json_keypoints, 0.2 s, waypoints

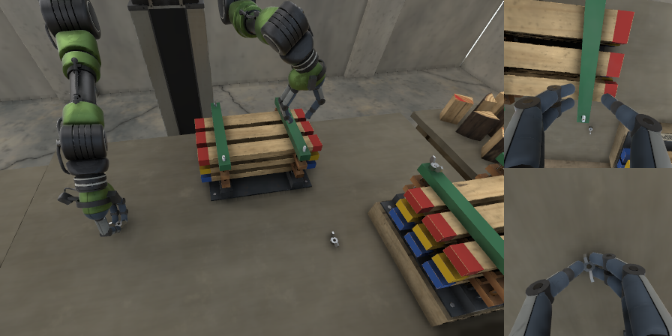R 553 -175 39, -1 1 -100, -99 10 1, 8, tips 0 -14 145, 12 11 146, -12 12 146. L 401 340 214, 0 0 -100, -1 100 0, 38, tips 0 28 145, 12 -27 146, -12 -27 146. Base. Camera 929 96 629, -64 14 -75, 19 98 3
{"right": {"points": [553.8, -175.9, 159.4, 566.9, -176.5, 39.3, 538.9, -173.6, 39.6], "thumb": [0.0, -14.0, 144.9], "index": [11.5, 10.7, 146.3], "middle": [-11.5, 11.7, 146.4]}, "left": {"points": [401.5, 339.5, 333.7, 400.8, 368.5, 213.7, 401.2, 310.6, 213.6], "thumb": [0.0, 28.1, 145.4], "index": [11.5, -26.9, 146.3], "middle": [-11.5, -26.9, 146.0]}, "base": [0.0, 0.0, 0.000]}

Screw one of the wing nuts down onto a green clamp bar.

{"right": {"points": [512.3, -155.9, 196.5, 521.3, -155.9, 76.4, 501.4, -153.9, 76.6], "thumb": [0.0, -8.9, 143.2], "index": [11.5, 6.2, 144.3], "middle": [-11.5, 6.2, 144.2]}, "left": {"points": [400.4, 340.0, 338.5, 399.7, 369.1, 218.5, 400.1, 311.0, 218.5], "thumb": [0.0, 28.2, 145.3], "index": [11.5, -26.8, 146.2], "middle": [-11.5, -27.0, 146.0]}}
